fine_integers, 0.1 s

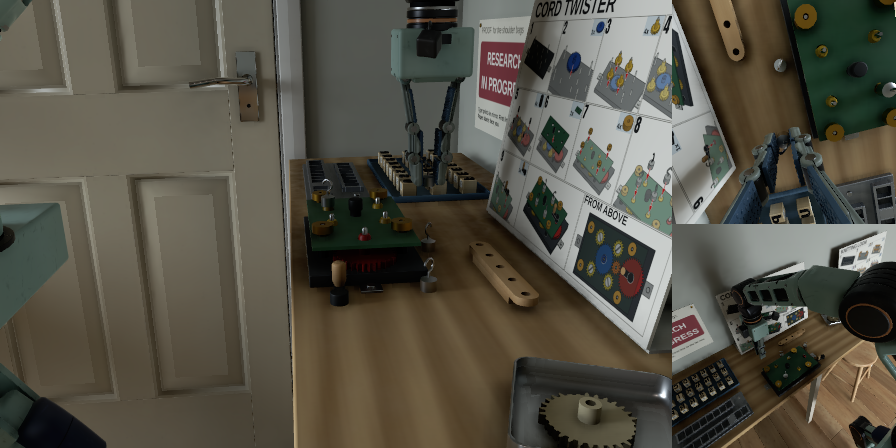R 585 177 83, 0 1 -100, -100 0 0, 17. Base. Camera 401 -610 261, 7 95 -30, 100 -8 -2
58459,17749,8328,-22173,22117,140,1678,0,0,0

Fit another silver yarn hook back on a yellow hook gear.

55773,16897,9728,-22188,22139,168,0,0,0,0
